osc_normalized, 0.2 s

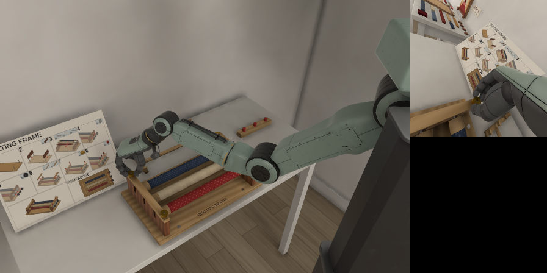R 303 699 946, 0 4 -100, 8 100 4, 15, tips 19 39 148, 31 73 150, 8 73 150, -13 49 77. Base. Camera -599 398 1871, 77 4 -63, 8 -100 4

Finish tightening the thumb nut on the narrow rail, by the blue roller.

[0.001, -0.004, -0.003, -0.001, 0.001, -0.186, 0.99, 0.007, 0.046, -0.028, -0.003, -0.024, -0.014, -0.003, -0.019, -0.015, 0.000, 0.000, -0.010, 0.000, 0.000, 0.000]
